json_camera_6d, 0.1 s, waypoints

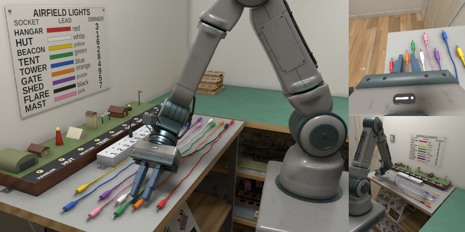R -75 174 746, -34 81 -48, -91 -14 40, 21. Base. Camera 426, 0 -95 -31
{"arm": {"position": [-0.075, 0.174, 0.746], "rotation": [-0.260, -0.570, -0.780, -0.905, -0.137, 0.402], "gripper": 0.021}, "base": [0.000, 0.000, 0.000]}

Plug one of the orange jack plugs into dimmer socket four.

{"arm": {"position": [-0.078, 0.188, 0.745], "rotation": [-0.261, -0.579, -0.772, -0.900, -0.145, 0.412], "gripper": 0.021}, "base": [0.000, 0.000, 0.000]}
